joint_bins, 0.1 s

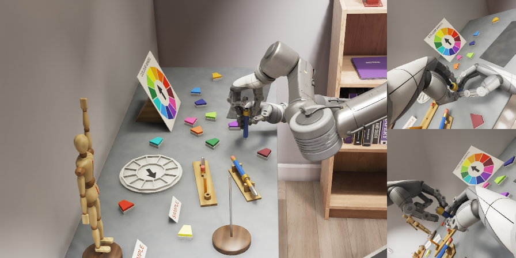R joints 7 4 -24 100 48 -10 48, 639 18 103, 31 95 7, 94 -32 9, 8, tips 16 37 134, 25 61 136, 7 61 135, -11 60 131. L joints 60 38 -69 113 33 -78 70, 637 25 141, 2 1 -100, -95 30 -1, 27, tips 15 -29 134, 26 -72 136, 7 -73 135, -11 -43 71. Torso joints 763. Base. Camera 400 1544 1025, 22 -82 -52, -97 -23 -5

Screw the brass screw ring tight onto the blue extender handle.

128 128 128 128 128 128 128 0 128 128 128 128 128 128 128 128 128 128 128 128 127 118 130 123 123 105 151 44 129 124 127 127 130 127 128 130 127 128 128 126 128 128 128 128
